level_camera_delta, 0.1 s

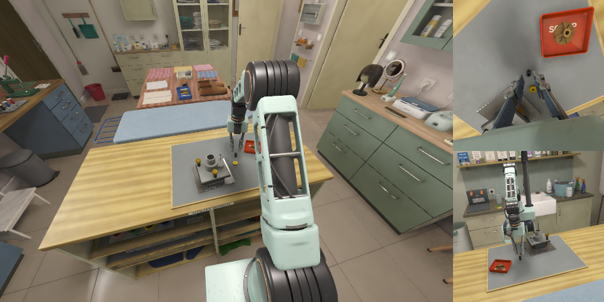R 51 574 622, -1 100 -1, 100 1 -6, 26. Base. Camera 649, 0 69 72, 100 0 0

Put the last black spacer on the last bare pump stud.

R499509501501502500500
